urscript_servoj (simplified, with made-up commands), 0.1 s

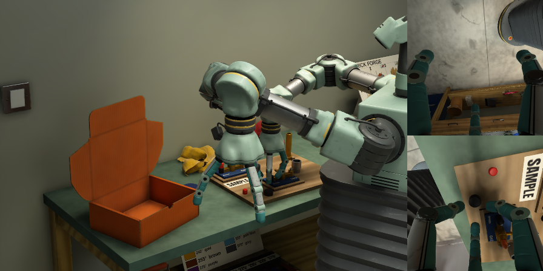R joints 95 29 -104 109 -118 92 -64, 455 -105 80, 0 0 -100, 44 -90 0, 42, tips 0 -29 146, 25 15 146, -26 15 146. L joints 113 20 62 105 18 128 91, 183 581 334, 0 0 -100, 0 -100 0, 142, tips 0 82 147, 71 -41 147, -71 -41 147. Torso joints 393. Base. Camera -419 1669 913, 50 -80 -33, -85 -53 0
right: servoj([1.6548, 0.5041, -1.8188, 1.9072, -2.0515, 1.6110, -1.1094])
right: rq_move(179)
right: set_thumb([0.000, -0.029, 0.146])
right: set_index([0.025, 0.015, 0.146])
right: set_middle([-0.026, 0.015, 0.146])
left: servoj([1.9708, 0.3489, 1.0807, 1.8352, 0.3134, 2.2328, 1.5881])
left: rq_move(0)
left: set_thumb([0.000, 0.082, 0.147])
left: set_index([0.071, -0.041, 0.147])
left: set_middle([-0.071, -0.041, 0.147])
set_torso([0.393])
set_base([0.000, 0.000, 0.0000])

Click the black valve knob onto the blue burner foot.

right: servoj([1.6470, 0.5038, -1.8213, 1.9060, -2.0580, 1.6050, -1.1046])
right: set_index([0.025, 0.014, 0.146])
set_base([0.000, 0.000, 0.0004])
